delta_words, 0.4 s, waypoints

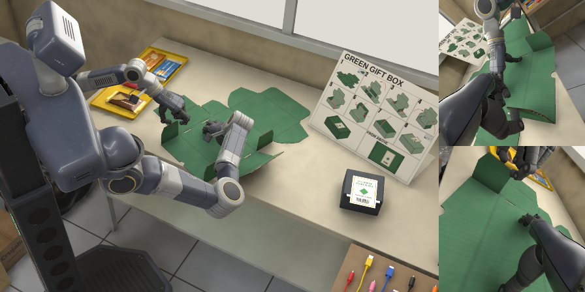R 12 1267 1258, 0 100 2, -50 -2 87, 96, tips 15 -37 106, 22 130 107, 4 132 108, -13 131 104, -30 124 84. L -134 1194 1301, 11 99 -3, -96 12 27, 14, tips 20 -28 104, 17 -71 107, 6 -43 74, -9 -40 66, -22 -39 60. Base. Camera 1263, 1 71 71, 100 -2 0

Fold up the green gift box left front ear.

R down 13 near 2 tipnear 1t503504504i500500500m498488506r500500500l500501499 L right 25 down 16 near 28 tipnear 2 tipright 5 open 5t496505504i501500500m500500500r500500500l500500499 B500500500
